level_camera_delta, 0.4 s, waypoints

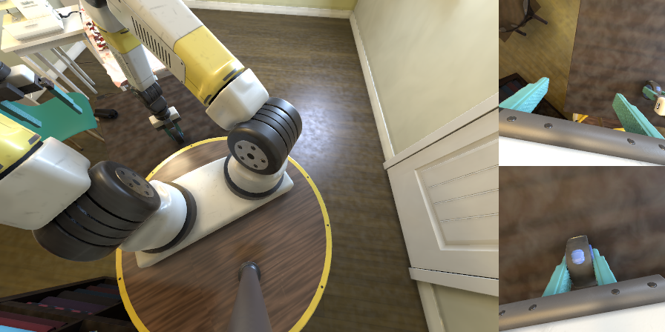R -355 673 491, 0 100 1, 82 -1 57, 32. L -625 419 382, 0 100 0, 88 0 47, 110. Camera 708, 0 90 43, 100 0 0

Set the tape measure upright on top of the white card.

R533404517500518500492 L500500500500500500500
